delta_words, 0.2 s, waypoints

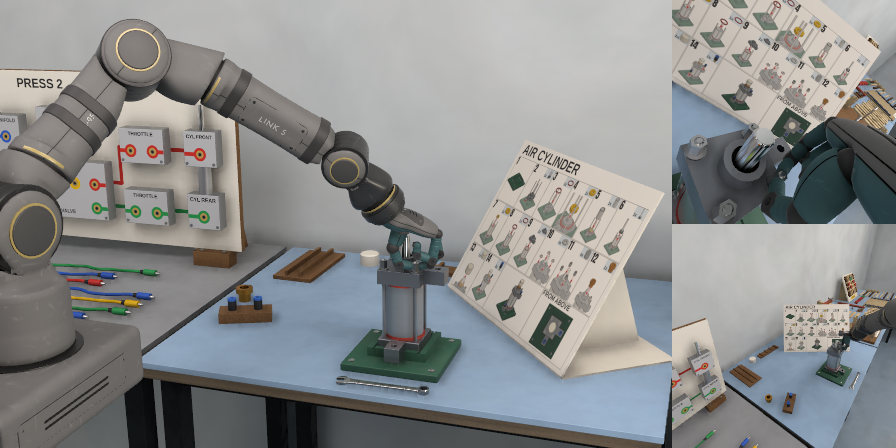R 108 467 1375, -1 98 17, 100 0 8, 1, tips 15 28 91, 15 46 93, 6 37 53. Base. Camera 1414, -1 27 96, 100 2 0

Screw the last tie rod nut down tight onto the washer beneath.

R up 1 away 1 ccw 3 close 1t501509496i502491495m500500500 B500500500
